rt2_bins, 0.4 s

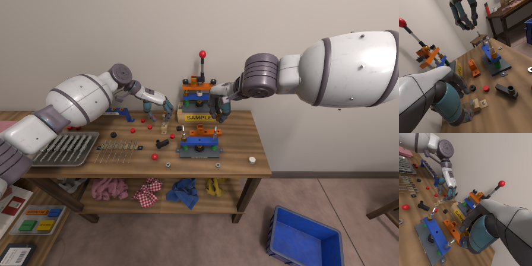R 707 -75 203, 7 1 -100, 88 46 6, 12, tips 22 41 153, 34 70 154, 9 75 154. L 843 189 78, 2 -6 -100, -17 98 -6, 40, tips 21 -27 153, 34 -88 154, 9 -88 154. Base. Head 0 46. Camera 214 0 618, 69 0 -72, 0 -100 0

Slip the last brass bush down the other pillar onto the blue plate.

0 121 133 121 128 128 132 254 127 125 129 128 129 128 128 129 128 128 128 128 128 128 128 168 128 128 128 128 128 128 128 128 128 128 128 128 128 128
